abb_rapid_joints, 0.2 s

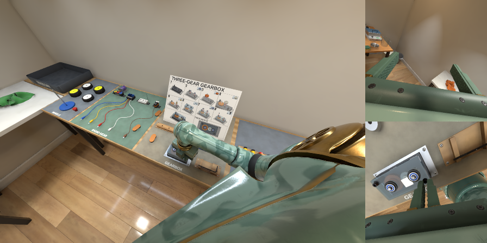R joints 12 25 -30 116 81 -138 -19, 334 -190 60, -1 2 -100, -93 -36 0, 7. L joints 67 24 43 139 109 121 -59, 222 635 609, 32 95 -7, 91 -28 29, 110. Torso joints 427. Base. Head -31 48. Camera 106 -40 640, 57 -34 -75, -52 -85 0
T_ROB_R: MoveAbsJ [11.6,25.1,-30.4,116.0,80.9,-138.1,-19.3], vmax, fine, tool0;
T_ROB_R: g_MoveTo 6.8;
T_ROB_L: MoveAbsJ [66.6,23.7,43.0,139.0,109.2,120.8,-59.2], vmax, fine, tool0;
T_ROB_L: g_MoveTo 110.0;
Set_torso [426.9];
Set_base [0.0,0.0,0.0];
Set_head [-31.3,48.5];

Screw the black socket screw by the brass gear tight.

T_ROB_R: MoveAbsJ [11.6,25.4,-30.7,116.4,80.4,-138.0,-20.1], vmax, fine, tool0;
T_ROB_R: g_MoveTo 21.8;
T_ROB_L: MoveAbsJ [66.6,23.7,43.0,139.0,109.2,120.9,-59.3], vmax, fine, tool0;
Set_base [0.1,0.0,0.0];
Set_head [-31.2,48.4];
